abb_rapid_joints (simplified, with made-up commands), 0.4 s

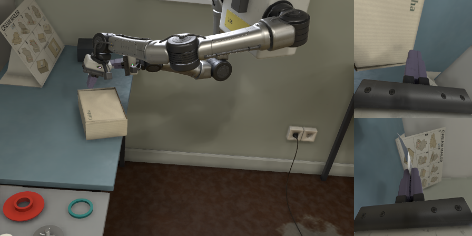R joints -7 -6 1 114 -40 -29 122, 507 -268 140, 93 -33 -14, 13 -4 99, 0. L joints 78 -5 -97 54 66 -68 -30, 642 -99 161, 34 -3 -94, 94 -9 34, 0. Torso joints 396. Base. Camera 956 1243 965, -38 -73 -57, -91 40 10
T_ROB_R: MoveAbsJ [-7.1,-6.3,1.0,114.0,-40.2,-29.3,122.4], v10, fine, tool0;
T_ROB_R: g_MoveTo 0.2;
T_ROB_L: MoveAbsJ [77.9,-5.2,-97.0,54.2,65.9,-67.5,-29.5], v10, fine, tool0;
T_ROB_L: g_MoveTo 0.0;
Set_torso [396.0];
Set_base [0.0,0.0,0.0];

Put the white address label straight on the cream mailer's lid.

T_ROB_R: MoveAbsJ [-3.4,-11.0,-10.4,107.2,-59.4,-33.9,135.7], v300, fine, tool0;
T_ROB_R: g_MoveTo 0.0;
